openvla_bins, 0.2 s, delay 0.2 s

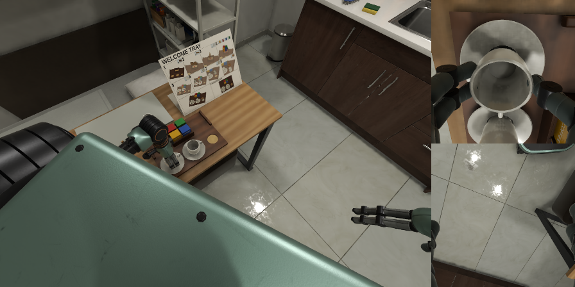R 410 203 416, 0 48 88, -89 -40 22, 126, tips 0 -75 146, 12 74 147, -12 74 147. L -200 66 789, 0 48 88, -57 -72 40, 49, tips 0 33 145, 12 -33 146, -12 -34 146. Base. Camera 802, 0 -48 -88

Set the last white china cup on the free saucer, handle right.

128 128 128 128 128 128 255 128 128 128 128 128 128 128 128 128 128 128 128 128 128 128 96 128 139 131 128 118 130 128 119 130 128 128 128
